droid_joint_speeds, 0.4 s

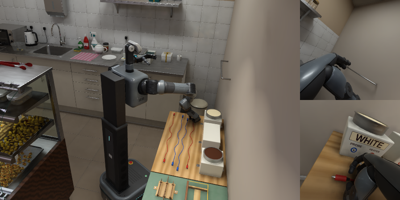R joints 73 49 -109 76 -127 62 -33, 587 -288 -2, 23 9 -97, 24 -97 -4, 12, tips 17 27 107, 26 66 108, 6 44 75, -13 40 67. L joints 7 23 28 126 84 -61 29, 549 271 443, 30 -93 -22, -89 -19 -42, 96, tips 17 13 122, 29 -106 123, 6 -107 125, -18 -107 121. Torso joints 728. Base. Camera -1001 -1312 1254, 61 62 -49, 73 -68 3

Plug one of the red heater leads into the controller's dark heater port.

[-0.02, -0.03, 0.00, -0.05, 0.00, -0.03, -0.03, 0.86, 0.000, 0.000, 0.000, 0.000, 0.000, 0.000, 0.000, 0.000, 0.000, 0.000, 0.000, 0.000, 0.01, 0.00, -0.01, -0.01, -0.01, 0.00, 0.00, 0.00, 0.000, 0.000, 0.000, 0.000, 0.000, 0.000, 0.000, 0.000, 0.000, 0.000, 0.000, 0.000, -0.001, 0.000, 0.000, 0.000]
